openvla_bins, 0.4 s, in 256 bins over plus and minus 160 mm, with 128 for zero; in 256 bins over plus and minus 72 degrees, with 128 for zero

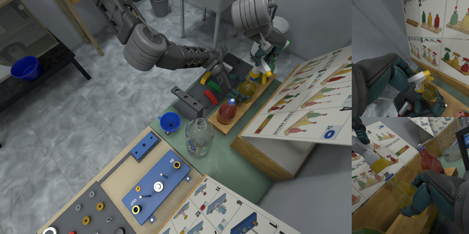R 304 -117 715, 94 31 16, -23 89 -39, 63, tips 16 7 124, 21 84 125, 4 86 125, -13 84 121. L 294 -188 558, 9 41 91, -93 37 -7, 10, tips 15 -31 124, 23 -56 126, 7 -57 125, -10 -42 56. Base. Camera 710, -9 -41 -91

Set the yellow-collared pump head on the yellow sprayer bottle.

128 128 128 128 128 128 127 128 128 128 128 128 128 128 128 128 128 128 128 128 128 128 128 128 128 0 128 128 128 128 128 128 128 128 128 128 128 128 128 128 128
